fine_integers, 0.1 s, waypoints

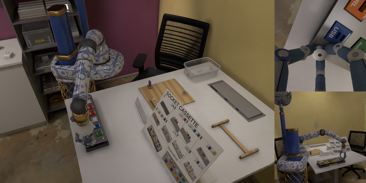R 145 -617 66, 0 -1 -100, 87 49 0, 21, tips 0 -19 146, 16 10 146, -15 9 146. Base. Camera 489 -1253 962, -10 76 -64, 99 11 -2
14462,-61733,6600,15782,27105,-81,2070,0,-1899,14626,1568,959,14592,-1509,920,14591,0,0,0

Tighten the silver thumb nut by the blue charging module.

14459,-61707,6696,21881,22492,-97,625,0,-837,14143,404,222,13996,-384,110,13987,31,-13,-4
